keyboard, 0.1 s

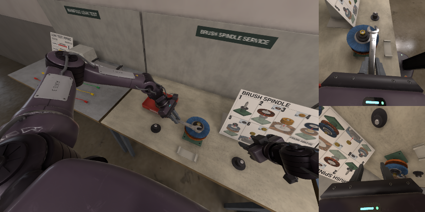R 389 503 219, 7 79 61, -87 35 -35, 50. L 99 567 374, 59 75 -32, -48 1 -88, 19. Base. Camera 712, 0 77 64, 100 0 0

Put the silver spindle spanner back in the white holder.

L> d7 s23 x19
